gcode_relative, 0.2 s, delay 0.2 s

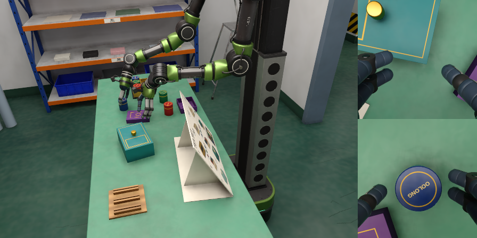R 637 -197 65, 26 -13 -96, -34 -94 3, 71, tips 0 -45 145, 12 43 146, -12 44 146. L 545 100 139, 36 11 -93, 29 -96 0, 57, tips 0 38 146, 12 -36 146, -12 -36 146. Base. Camera 591 1314 867, -15 -82 -54, -98 21 -5

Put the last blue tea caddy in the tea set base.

T1 G91 G1 X0.0 Y-0.3 Z-0.1 A0.0 B0.0 C0.0 S47.1
T1 M100 (thumb) 0.0 10.6 0.0
T1 M100 (index) 0.0 -10.1 0.0
T1 M100 (middle) 0.0 -10.5 0.0
T2 G91 G1 X0.0 Y0.0 Z0.0 A0.0 B0.0 C0.0 S56.7
